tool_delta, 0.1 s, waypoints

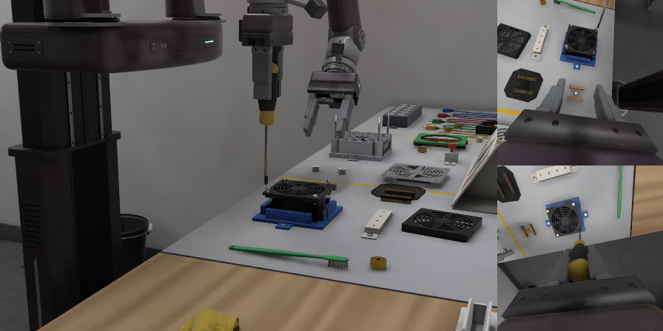R 31 124 1050, -1 100 0, -43 -1 -90, 30. L 147 221 1239, -26 74 -62, -92 1 40, 55. Base. Camera 1163, 0 23 97, 100 0 0

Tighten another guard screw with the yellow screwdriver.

R503499504500501499470 L500500501500499500500 B500500500
